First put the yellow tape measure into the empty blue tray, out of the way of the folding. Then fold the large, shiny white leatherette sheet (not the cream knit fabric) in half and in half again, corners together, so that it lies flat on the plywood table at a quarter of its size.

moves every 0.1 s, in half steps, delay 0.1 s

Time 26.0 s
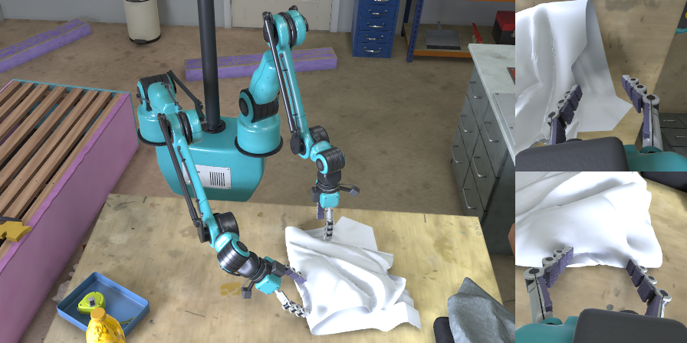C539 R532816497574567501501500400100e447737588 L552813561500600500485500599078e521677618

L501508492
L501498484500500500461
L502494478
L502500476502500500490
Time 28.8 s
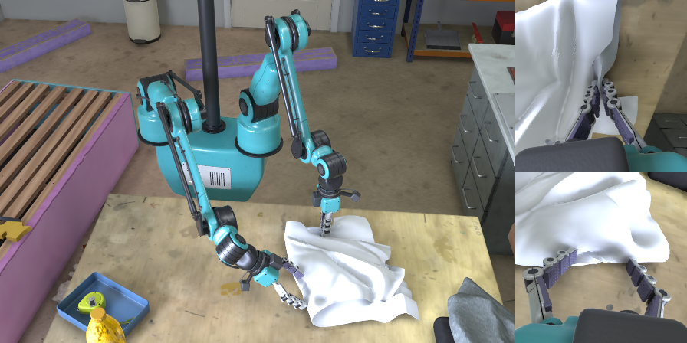C539 R531816504574567500500500400100e447728591 L552812558500600500485500599005e521677617

R496500520 L506400456
L509400426502500500500
L513408407504500501500
L516422391506500501500
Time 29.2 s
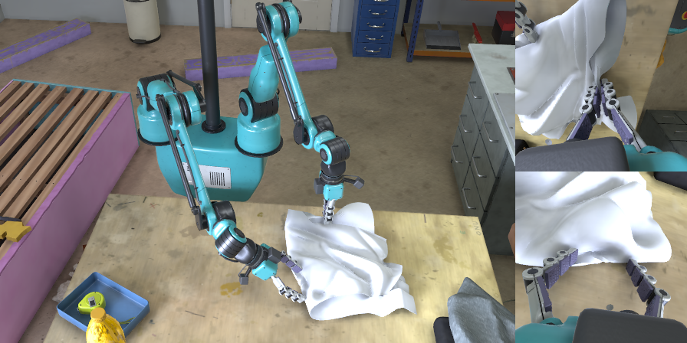C539 R530817509574567500500500400100e447724593 L553796553500600500485500599002e516673626

L517436381508500499500
L516452375508500499500
L517468371510500500500
L517486369510500502500
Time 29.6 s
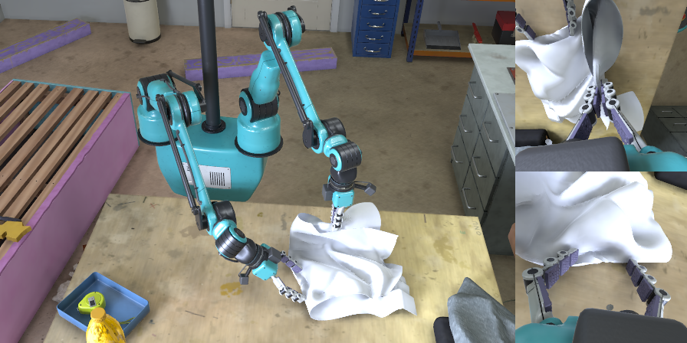C539 R530817509574567500500500400099e447724593 L556785533499600506485494599002e518677616

L517504369510500502500
L516524375510500502500
L515542383510500500500
L514564397512500500500
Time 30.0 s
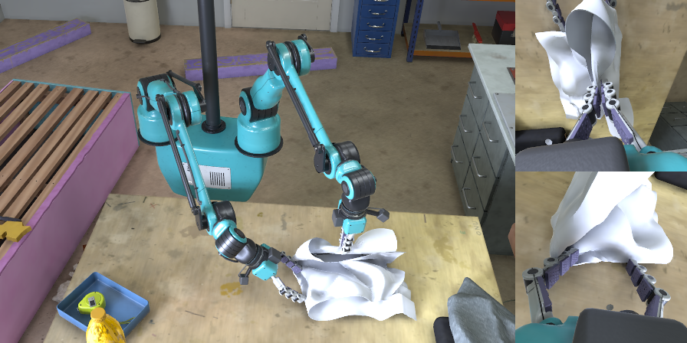C539 R530817509574567500500500400099e447724593 L560785510498599513485487598002e524690597

L512582411512500500500
L510592433510500502500
R496494501 L507592452508500501500
R487486502 L503578472504500501500
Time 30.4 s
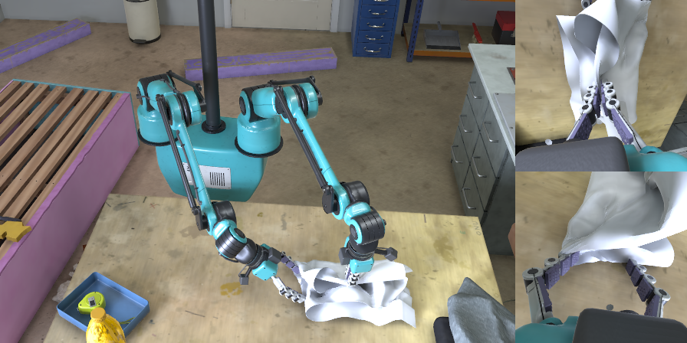C539 R530817509574567500500500400099e447724593 L562798493498598521485479597002e528713578

R476476500 L501560486502500500500
R454464498 L501534496
R436452495 L502516500
R426434493
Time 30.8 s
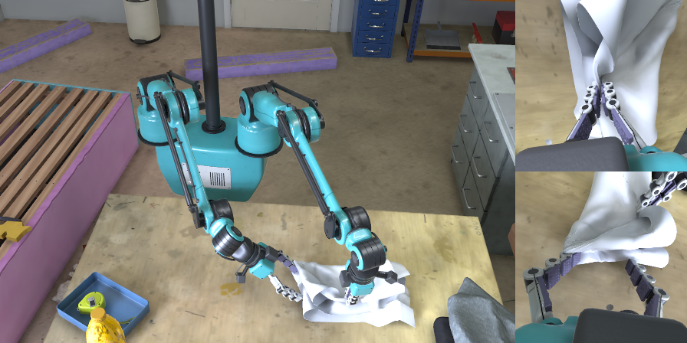C539 R527814508574567500500500400098e445721593 L562810489497597524486476596002e530726573

R430420492
R450412495
R472410497
R488424500 L498496502500500500500
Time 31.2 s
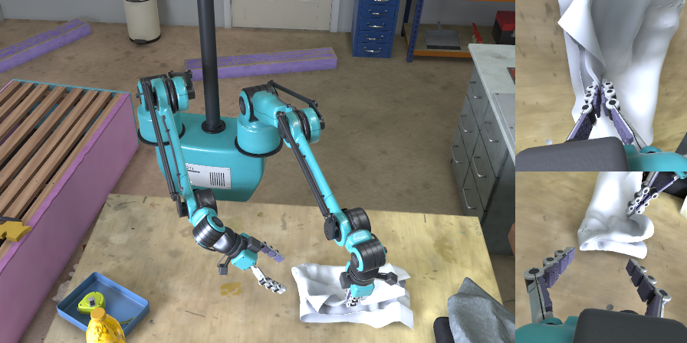C539 R515802507574567500501500400100e439712596 L563811489497597524486476596002e530726573

R496444501
R498468502
hold
L500496502
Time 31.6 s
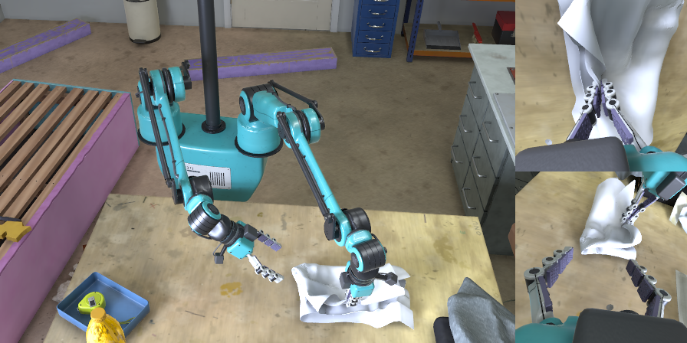C539 R514792507574567500501500400100e437707599 L563811489497597524486476596002e530726573

hold
hold
R510496500500500498484
R527494497500498498475
R552494491500496500500
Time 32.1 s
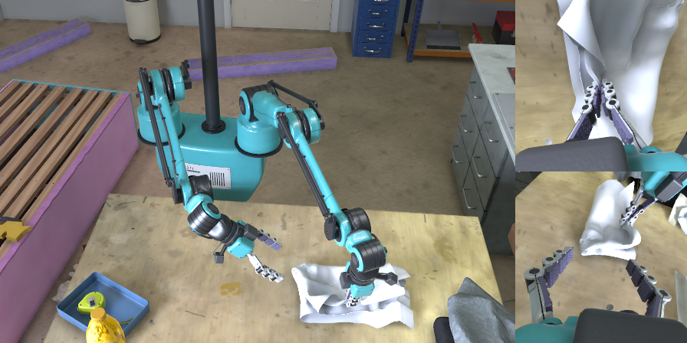C539 R515791506574567501501500400100e437707599 L563811489497597524486476596002e530726573

R571498488500494500500
R578510486498494500500
R573526487498494500500
R552550491
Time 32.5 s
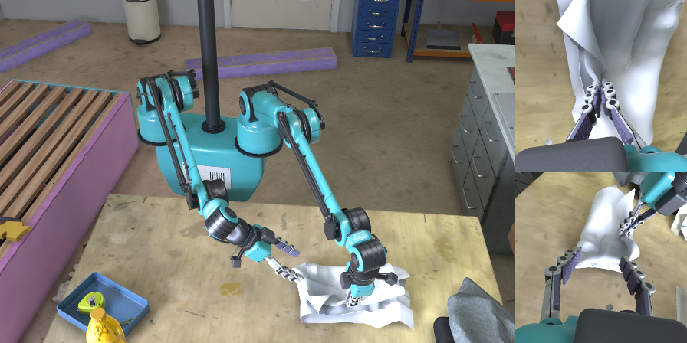C539 R527792504574567503504500400075e442714596 L563811489497597524486476596002e530726573

R531570495 L498498502500500500510
R513582498 L498496502500500500507
R504586501 L498496500500500500526
R500576502 L499492496
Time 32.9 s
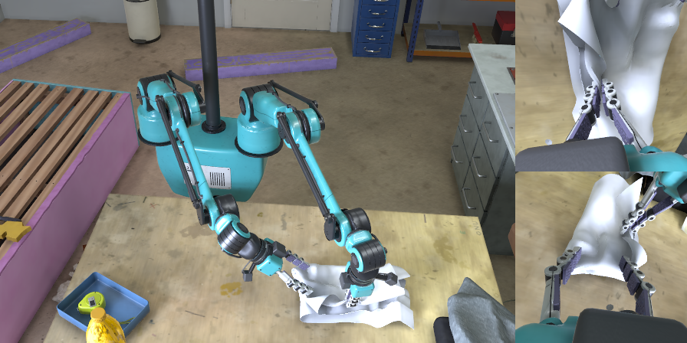C539 R532805503574567504505500400075e447724592 L563811489497597524486476596008e530726573

R497562504 L501490492500500500521
R497540504 L505488485496500499500
R498522502 L509486475490500498500
L514488466482500497500
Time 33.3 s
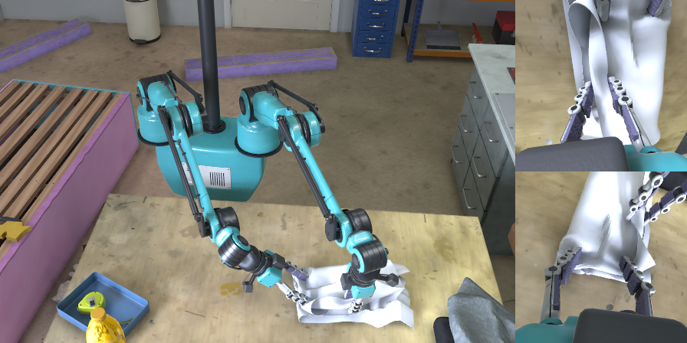C539 R533815503575566504505500400076e448731590 L563810487497597523486477596030e530729572

R500506502500498502497 L522490457475500493500
R498506502500498502496 L529488452467500492500
R498506502500500502509 L531478451463500491500
L530454459467500492500
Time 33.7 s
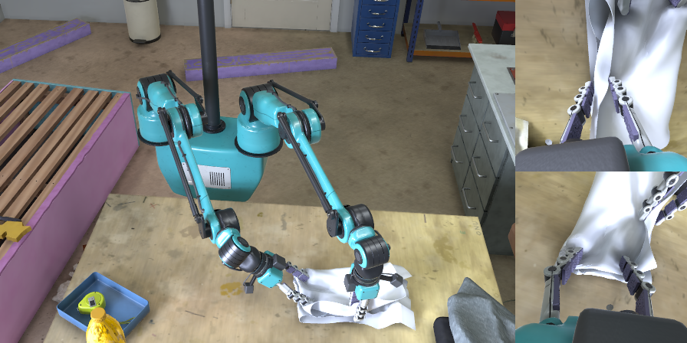C539 R533815503575566504506499400073e448733590 L566809479499600508485492598030e531727573

L519432471474500495514
R496504501 L511412494484492497500
L507408518492482499528
L506422548496460499500
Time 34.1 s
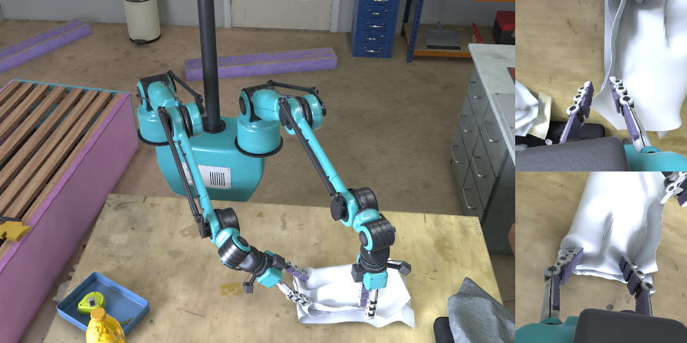C539 R533815503575566504506499400075e448732590 L570797475502600495482506598041e531718577

L507444572500440502520
L511470597501420504500
L512488612501408504517
L513498622503400505500
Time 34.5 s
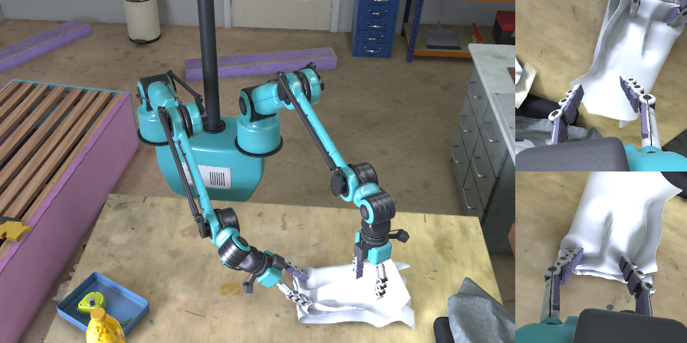C539 R533815503575566504506499400075e448732590 L572789488503600495447506585075e530703586

L512502626503398505517
L512502626505396505500
L515502623503398505500
L512502614503406505500
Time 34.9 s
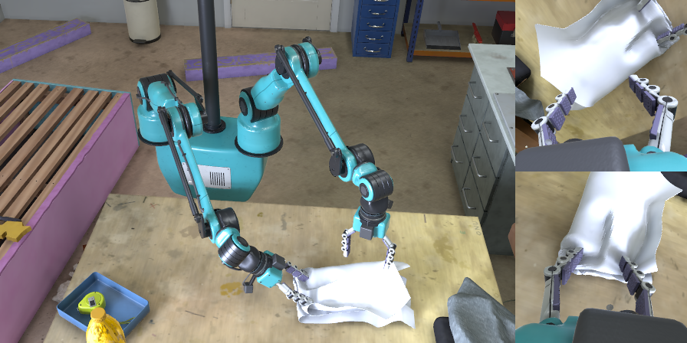C539 R533815503575566504506499400075e448732590 L574789510502600497408503538100e528690599

L511502599503418505500
L507500576503436505500
L505500552504456503500
L503498529
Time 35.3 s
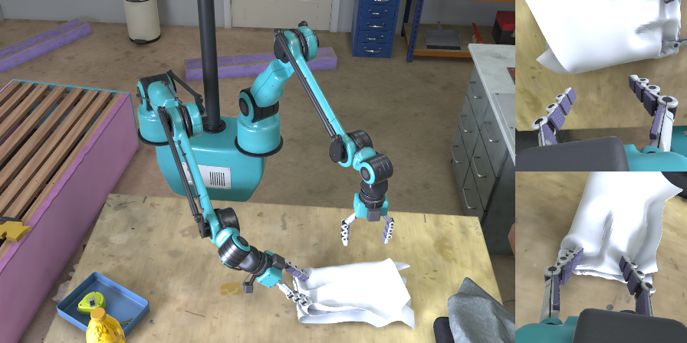C539 R533815503575566504506499400075e448733590 L576790526501600499400501492100e527683608

L500498512502492500500
hold
hold
L500496500500500500500
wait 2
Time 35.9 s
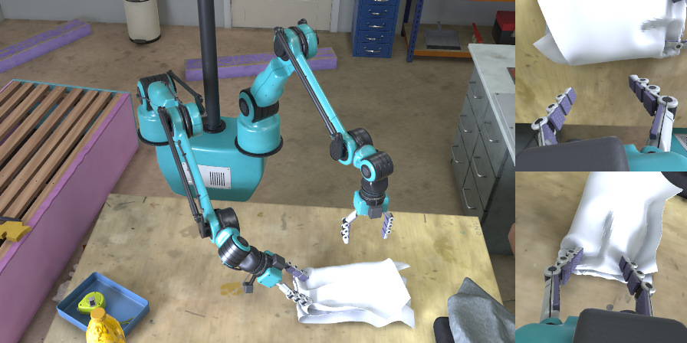C539 R533815503575566504506499400075e448733590 L576790528500600500401500485100e527682610

L500498500
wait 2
L501510492500504500500
L502524480500510500500
L504550468500516500500
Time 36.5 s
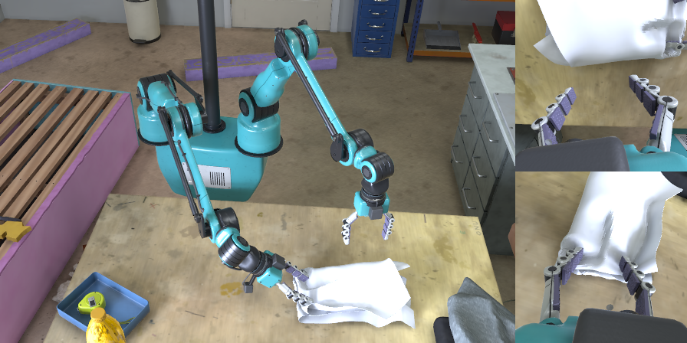C539 R533815503575566504505499400075e448732590 L577792527500600500401500487100e528683609

L505572462500520500500
L504588468500518500500
L502592480500512500500
L499584492
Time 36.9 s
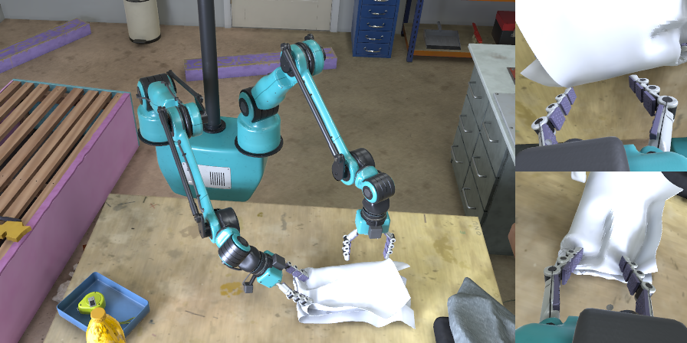C539 R533815503575566504505499400075e448732590 L578805521500600500400500497100e532690601

L498570498
L500548500
L500528502
L500514502
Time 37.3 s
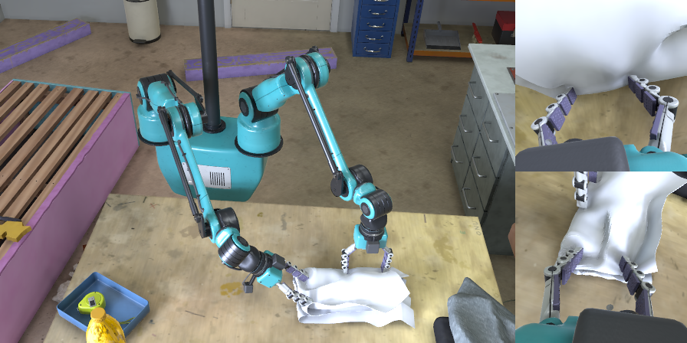C539 R533815503575566504505499400075e448732590 L577816520500600500400500499100e535696595

L500508502
L502508502
L502508502
hold
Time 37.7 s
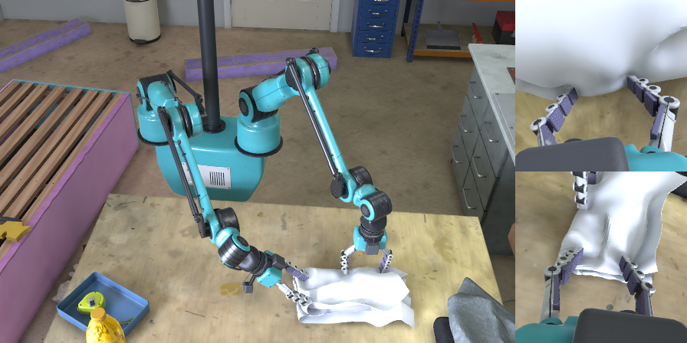C539 R533815503575566504505499400075e448733590 L577817520499600500400499499100e535697594

L502504502500500498503
L501494504
L499478506500498498490
L490448512500494498490
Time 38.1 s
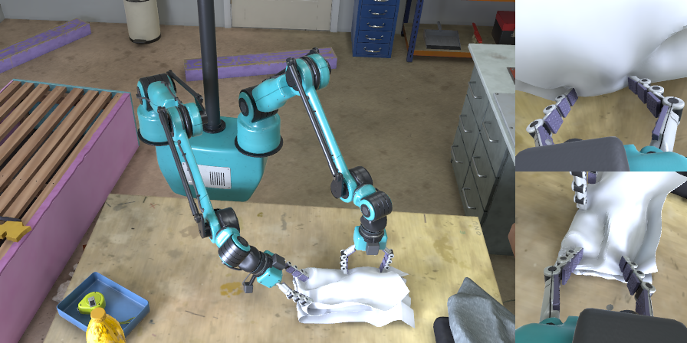C539 R533815503575566504505499400075e448733590 L577817521499600499400499499104e535697594

L480422519500488498490
L463406524500484500490
L449404523500482500490
L425424513500484500461
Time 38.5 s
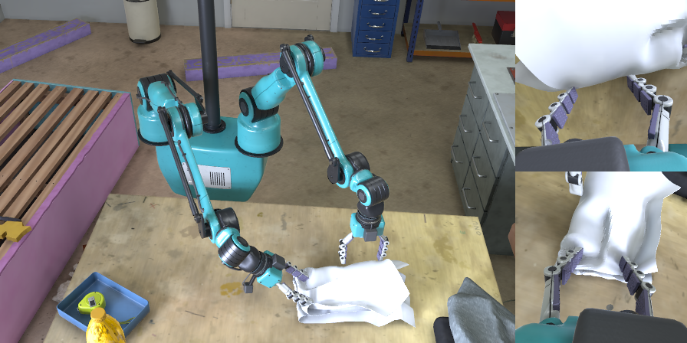C539 R533815503575566504506499400075e448732590 L574805524500600500400500491088e531690600

L404446501500490500460
L388470490500496500463
L381482485500498500476
L379492484
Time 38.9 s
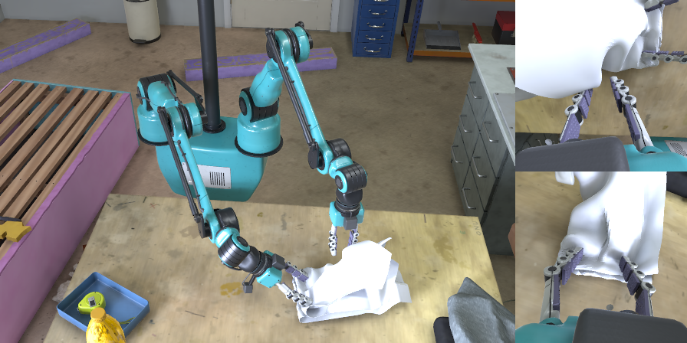C539 R532815503575566504506499400075e448733590 L557796524501600499401501486034e522683607

L385500485
L405520487
L431542490
L462566495
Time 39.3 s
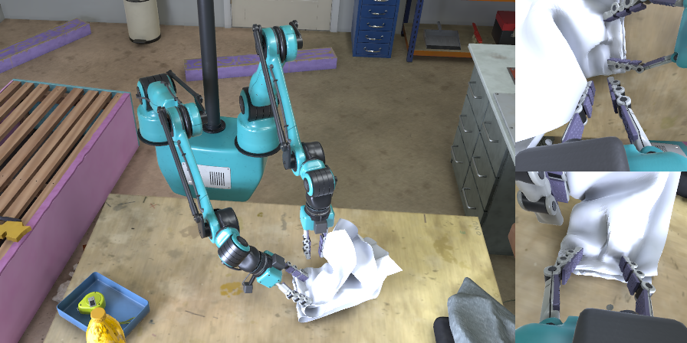C539 R532815503575566504506499400075e448733590 L539798521501600500401501485026e515681607

L484580499
L496574501
L498558500
L498536502
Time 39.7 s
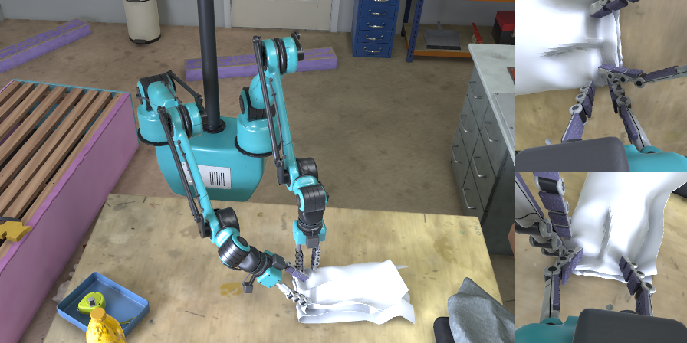C539 R533815503575566504506499400075e448732590 L535811520501600499401501485026e515686600

L498520502
L500512500500500500497
L500512500502500500508
L500512500
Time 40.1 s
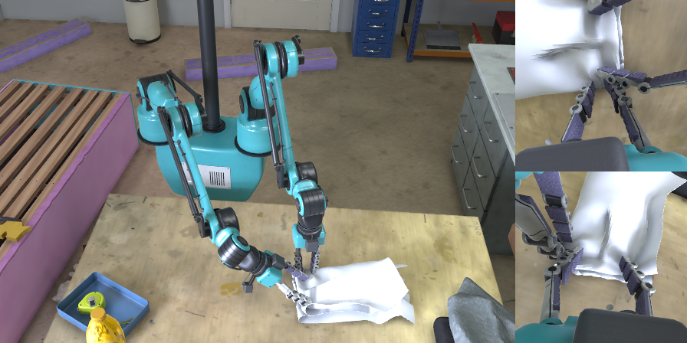C539 R532815503575566504505499400075e448733590 L535814520501600499401500485026e516688597

hold
L500512500
L500512500
L500512502
